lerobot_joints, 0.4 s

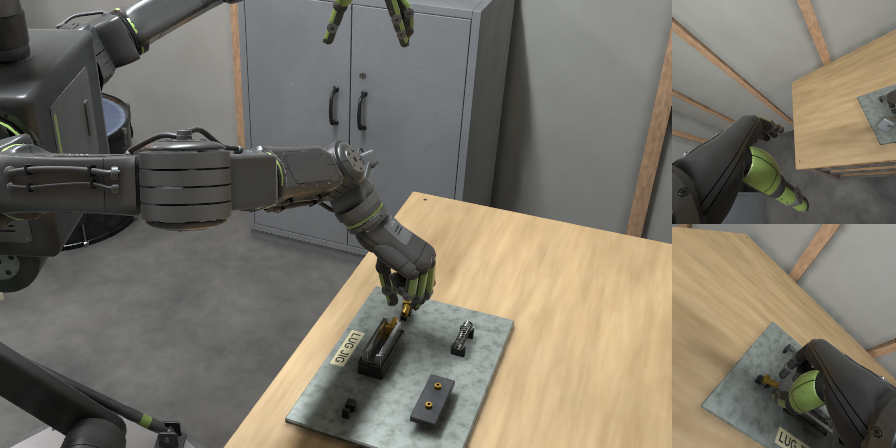R joints 104 24 -117 92 -117 67 -85, 581 -114 50, 0 0 -100, 96 -29 0, 8, tips 15 30 125, 15 62 125, 7 44 75, -10 40 65, -21 39 59. L joints 112 37 -71 92 -102 100 -128, 517 168 344, 0 0 -100, -100 0 0, 96, tips 15 12 123, 21 -106 124, 4 -106 125, -13 -107 122, -28 -104 102. Torso joints 305. Camera 507 -1070 737, -2 86 -51, 100 3 1
{"right_j1.pos": 104.1, "right_j2.pos": 24.4, "right_j3.pos": -116.6, "right_j4.pos": 92.2, "right_j5.pos": -116.9, "right_j6.pos": 67.2, "right_j7.pos": -85.3, "right_grip.pos": 8, "right_thumb_x.pos": 14.9, "right_thumb_y.pos": 30.0, "right_thumb_z.pos": 124.6, "right_index_x.pos": 15.4, "right_index_y.pos": 62.5, "right_index_z.pos": 125.0, "right_middle_x.pos": 6.6, "right_middle_y.pos": 43.9, "right_middle_z.pos": 74.6, "right_ring_x.pos": -9.5, "right_ring_y.pos": 40.1, "right_ring_z.pos": 65.5, "right_little_x.pos": -21.3, "right_little_y.pos": 38.7, "right_little_z.pos": 59.3, "left_j1.pos": 111.6, "left_j2.pos": 37.4, "left_j3.pos": -70.8, "left_j4.pos": 92.2, "left_j5.pos": -102.1, "left_j6.pos": 99.9, "left_j7.pos": -128.4, "left_grip.pos": 100, "left_thumb_x.pos": 15.0, "left_thumb_y.pos": 12.0, "left_thumb_z.pos": 123.1, "left_index_x.pos": 21.1, "left_index_y.pos": -105.6, "left_index_z.pos": 124.2, "left_middle_x.pos": 4.0, "left_middle_y.pos": -106.2, "left_middle_z.pos": 125.3, "left_ring_x.pos": -12.6, "left_ring_y.pos": -106.9, "left_ring_z.pos": 121.5, "left_little_x.pos": -28.2, "left_little_y.pos": -104.4, "left_little_z.pos": 102.2, "t1.pos": 305.3}

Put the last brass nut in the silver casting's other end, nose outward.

{"right_j1.pos": 102.3, "right_j2.pos": 24.0, "right_j3.pos": -117.3, "right_j4.pos": 91.3, "right_j5.pos": -118.7, "right_j6.pos": 66.0, "right_j7.pos": -84.3, "right_grip.pos": 0, "right_thumb_x.pos": 15.0, "right_thumb_y.pos": 39.9, "right_thumb_z.pos": 124.7, "right_index_x.pos": 16.4, "right_index_y.pos": 53.9, "right_index_z.pos": 125.9, "right_middle_x.pos": 6.5, "right_middle_y.pos": 43.8, "right_middle_z.pos": 74.1, "right_ring_x.pos": -9.5, "right_ring_y.pos": 40.1, "right_ring_z.pos": 65.5, "right_little_x.pos": -21.1, "right_little_y.pos": 38.8, "right_little_z.pos": 59.0, "left_j1.pos": 111.6, "left_j2.pos": 37.4, "left_j3.pos": -70.8, "left_j4.pos": 92.2, "left_j5.pos": -102.0, "left_j6.pos": 100.0, "left_j7.pos": -128.4, "left_grip.pos": 100, "left_thumb_x.pos": 15.0, "left_thumb_y.pos": 12.0, "left_thumb_z.pos": 123.1, "left_index_x.pos": 21.1, "left_index_y.pos": -105.6, "left_index_z.pos": 124.2, "left_middle_x.pos": 4.0, "left_middle_y.pos": -106.2, "left_middle_z.pos": 125.3, "left_ring_x.pos": -12.6, "left_ring_y.pos": -106.9, "left_ring_z.pos": 121.5, "left_little_x.pos": -28.2, "left_little_y.pos": -104.4, "left_little_z.pos": 102.2, "t1.pos": 305.3}
